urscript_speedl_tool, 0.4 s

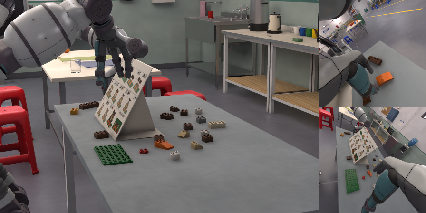R -149 260 1571, 1 100 0, 42 0 91, 119, tips 21 -14 152, 30 130 154, 6 130 155. L -225 498 2446, 0 100 0, 98 0 19, 27, tips 21 -25 153, 22 -90 155, 8 -54 93. Base. Camera 554, 0 22 98, 100 2 0

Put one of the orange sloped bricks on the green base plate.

speedl(in_tool([0.000, 0.000, 0.000, 0.00, 0.00, 0.00]), a=5) # right
rq_move(0) # right
set_thumb([0.000, 0.000, 0.000]) # right
set_index([0.000, 0.000, 0.000]) # right
set_middle([0.000, 0.000, 0.000]) # right
speedl(in_tool([0.031, 0.003, 0.036, -0.02, 0.01, 0.00]), a=5) # left
rq_move(201) # left
set_thumb([0.000, -0.006, 0.000]) # left
set_index([0.000, 0.003, 0.000]) # left
set_middle([0.000, 0.000, 0.000]) # left
set_base([0.000, 0.000, 0.000])
